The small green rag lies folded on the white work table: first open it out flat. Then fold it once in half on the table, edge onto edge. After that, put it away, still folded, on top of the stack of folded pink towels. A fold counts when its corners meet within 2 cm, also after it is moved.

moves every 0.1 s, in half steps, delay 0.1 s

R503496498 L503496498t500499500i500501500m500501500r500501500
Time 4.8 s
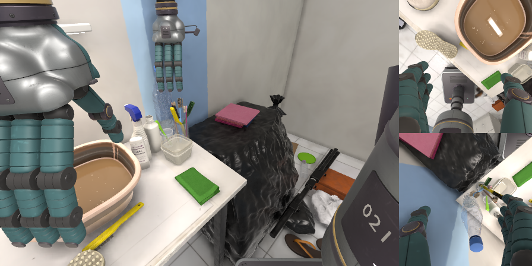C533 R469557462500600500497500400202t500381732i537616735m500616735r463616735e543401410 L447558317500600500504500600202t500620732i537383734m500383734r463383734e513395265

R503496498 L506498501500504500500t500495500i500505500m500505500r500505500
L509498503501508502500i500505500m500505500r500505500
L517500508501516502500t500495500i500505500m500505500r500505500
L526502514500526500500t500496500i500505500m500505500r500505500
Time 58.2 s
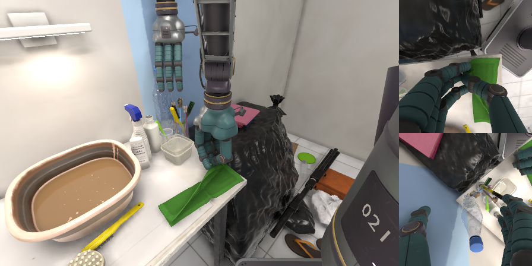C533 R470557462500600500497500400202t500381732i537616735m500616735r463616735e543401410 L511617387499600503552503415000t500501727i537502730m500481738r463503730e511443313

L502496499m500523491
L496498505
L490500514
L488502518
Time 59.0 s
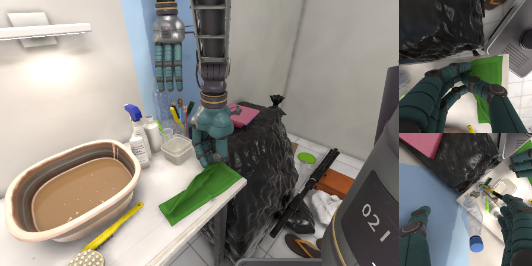C533 R470557462500600500497500400202t500381732i537616735m500616735r463616735e543401410 L508618391499600503552503415000t500502727i537501731m500481738r463501731e510447313

Lt500518504r500483503
Lt500513503
Li500496501
hold
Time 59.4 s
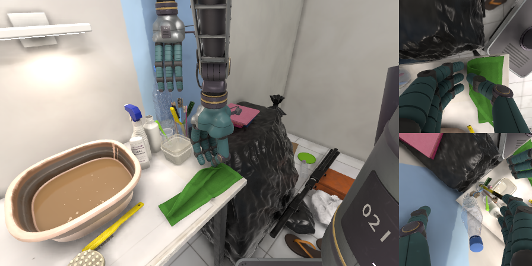C533 R470557462500600500497500400202t500381732i537616735m500616735r463616735e543401410 L508618391498600503552504415008t500518731i537483734m500482735r463483734e510446313

L502496499t500504500i500497500m500497499r500497500
L500496500
L499496503t500503500
L498496504t500503500i500497500m500497500r500498500
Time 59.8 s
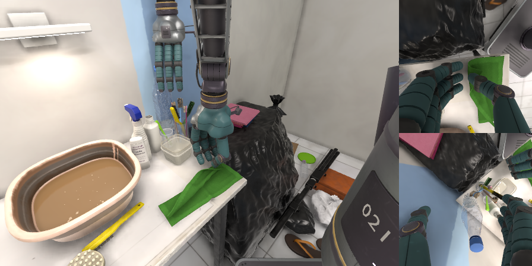C533 R470557462500600500497500400202t500381732i537616735m500616735r463616735e543401410 L508618391498600503552504415014t500522731i537480734m500480734r463480734e510446314

L498496504
L498496504
L499496503
L498496504
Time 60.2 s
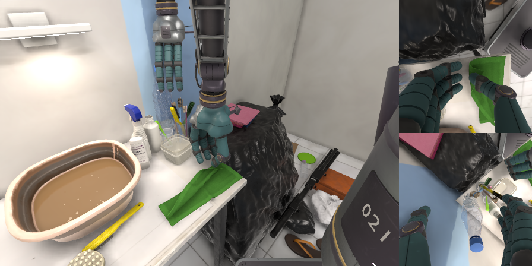C533 R470557462500600500497500400202t500381732i537616735m500616735r463616735e543401410 L508618392498600503552503415019t500525731i537478734m500478734r463478734e510447314

hold
L498490501
L500484500
L502474499
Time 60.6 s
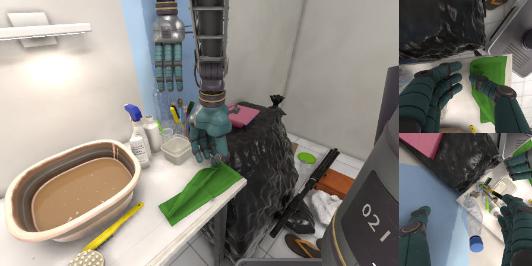C533 R470557462500600500497500400202t500381732i537616735m500616735r463616735e543401410 L507617393498600503552503415019t500525731i537478734m500478734r463478734e510447314

L506470494501500502500e497486492
L513472480502498503500
L522478464504498502500
L530484451504496502500
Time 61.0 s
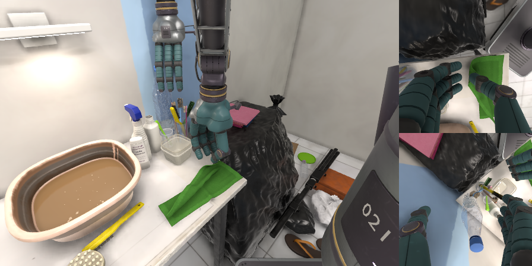C533 R470557462500600500497500400202t500381732i537616735m500616735r463616735e543401410 L508612392497600504552505415019t500525731i537478734m500478734r463478734e510442312

L535486444505496504500
L536488443505496504500
L535488444504498502500
L526490456501498502500
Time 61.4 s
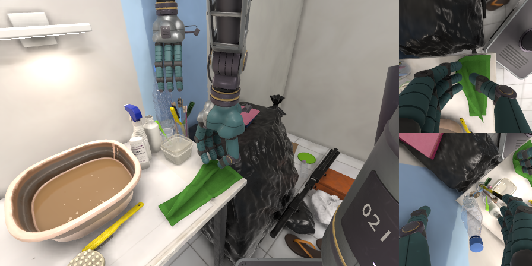C533 R470557462500600500497500400202t500381732i537616735m500616735r463616735e543401410 L515610380494599510554511417019t500525731i537478734m500478734r463478734e519426313

L518494469501498502500
L511496483
hold
hold
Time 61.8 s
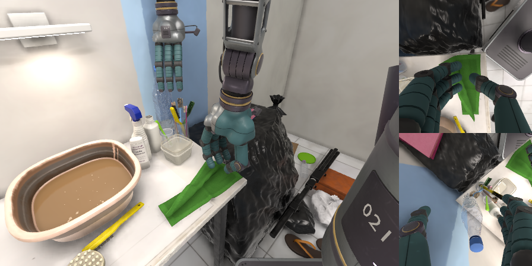C533 R470557462500600500497500400202t500381732i537616735m500616735r463616735e543401410 L518609375493599511555513418019t500525732i537478734m500478734r463478734e524422315

hold
R503494498t500502500i500498500m500498500r500498500 L496500491500492500500t500498500i500502500m500502500r500502500e487512494
R507492500t500505500i500495500m500495500r500495500 L491500482500484500500t500496500i500504500m500505500r500505500e497504499
R510488501 L480502470501474502500i500504500e510498508
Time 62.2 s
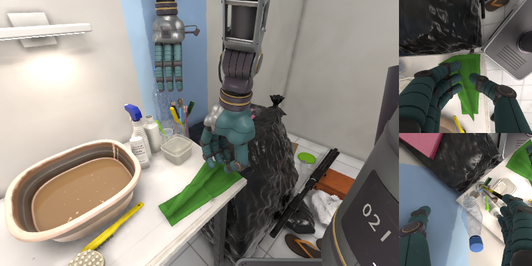C533 R470557462500600500497500400202t500382732i537615735m500615735r463615735e543401410 L517610374493599510558513419018t500525731i537478734m500478734r463479734e523423315

R513484501500502500500t500504500i500496500m500496500r500496500 L475504466502468503500t500496500i500504500m500504500e523492516
R516482502t500503500i500496500m500496500r500496500 L474506460502464503500i500501500m500501500e529496522
R517480501500502500500t500505500i500496500m500496500r500496500 L474506460502464503500t500492498i500504499m500504499r500504499e534496526
R518478502500502500500t500503500i500496500m500496500r500496500 L472504461502464503500t500499500i500501500m500501500r500501500e535498527
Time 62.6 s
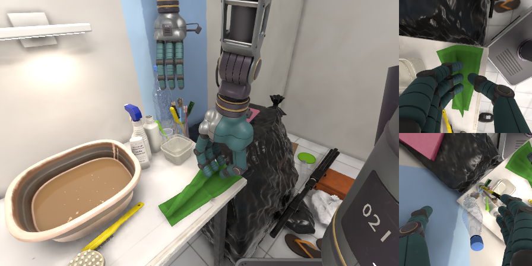C533 R472555462500600500496500400193t500388732i537609735m500609735r463609735e545399410 L512611367489599510575514435010t500520731i537482734m500482734r463483734e530420319

R517478503t500505499i500496499m500496499r500496499 L473504463502464503500t500495498i500504499m500504499r500503499e533502529
R517480503499502498500i500496499m500496499r500496499 L473506463501466504500t500502501i500500501m500499500r500499500e530508528
R516480502499504498500t500505500i500496500m500496500r500496500 L475510466501470504500e528514527
R516480502t500505500i500495500m500495500r500495500 L485518477499480503500m500498501r500498501e520524527
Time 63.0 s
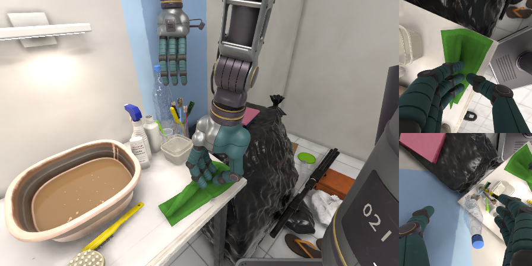C533 R475552463500600500495500400183t500393732i537604735m500604735r463604735e547397409 L506613360486599508587516453004t500517730i537485734m500485734r463485734e535420323

R518480502500502500500t500505500i500495500m500495500r500495500 L493526486499488503500e514532529
R518480502500502500500t500508500i500495500m500495500r500495500 L498526494e513534527
R521482503500504500500t500504500i500495500m500495500r500495500 L501522497e510530522
R524484501497504499500t500506500i500495500m500495500r500495500 L503516498e505524516
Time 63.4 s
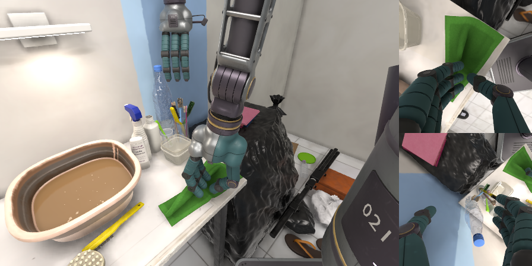C533 R478548464500600500493500400171t500399732i537598735m500598735r463598735e550395409 L504618357485599507591517463008t500519731i537483735m500483735r463483735e538424328

R529486500497506499500t500503500i500495500m500495500r500495500 L502508499t500503501i500497500m500498500r500497500e498516508
R535492499496508501500t500506499i500495500m500495500r500495500 L500504500499500498500e471512488
R539496498496510501500t500503499i500495500m500495500r500495500 L497500499498500497500t500504501e442510466
R542498499496512501500i500495500m500495500r500495500 L496500501498500494500t500507501i500496500m500496500r500497500e430512455
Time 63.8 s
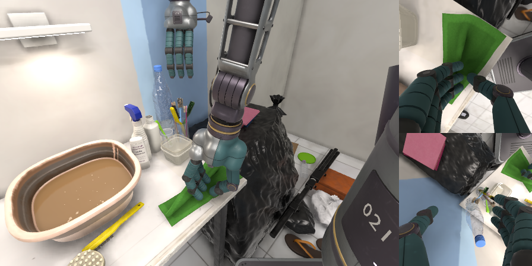C533 R484547465499600498488498401158t500406732i537592734m500592734r463592734e555392409 L504621357485599506591516463009t500519731i537481735m500481735r463481735e535427327

R542498499496512501500t500503500i500495500m500495500r500495500 L496502501i500498500m500498500r500499500e434514457
R547498498493512500500i500495500m500494500r500494500 L496500501499500496500t500511501i500495500m500495500r500495500e441514462
R545498499493512500500t500506500i500494500m500494500r500494500 L494500502499500496500t500509501i500498500m500498500r500498500e450516468
R545498499494512502500t500504500i500494500m500495500r500495500 L496500501t500513501i500494500m500494500r500494500e457516471
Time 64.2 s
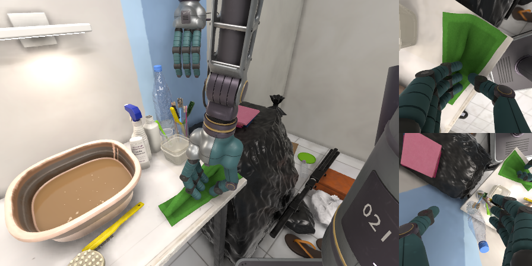C533 R492547465499600495480495402150t500408732i537587734m500586734r463586734e558391409 L502620358487599505592513463016t500523731i537479735m500479735r463479735e527428321

R546500496494510502500t500506500i500494500m500494500r500494500 L494500499501500497500t500510501i500497500m500497500r500497500e461518473
R546498496494510502500t500505500i500499500m500499500r500499500 L496500498501500497500t500514501i500494500m500494500r500494500e469514478
R546498496496512501500t500504501i500497501m500497501r500497501 L497500499501500497500i500496500m500497500r500496500e471516481
R544498498496512501500t500501500i500497500m500497500r500497500 L497502499501500497500t500513501i500494500m500494500r500494500e476516485
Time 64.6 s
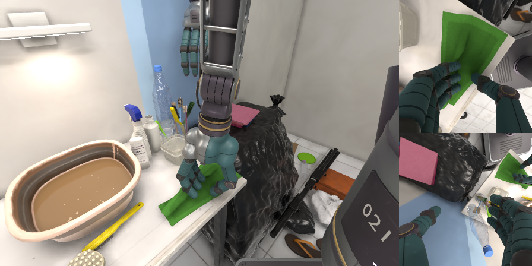C533 R500548464497600491473491404139t500413732i537580734m500580734r463580734e563389410 L501620358490599504592511463029t500531731i537474735m500474735r463474735e520429316

R546498496494512502500t500505500i500495500m500495500r500495500 L497502499499500498500i500495500
R547498498493512500500t500510500i500495500m500495500r500495500 L497502499499500498500t500511502i500494500m500494500r500494500
R547498498494512502500t500508500i500495500m500495500r500495500 L497500499t500511502i500495500m500494500r500495500
R544498498494510502500t500509500i500495500m500495500r500495500 L496502498t500511502i500495500m500495500r500495500
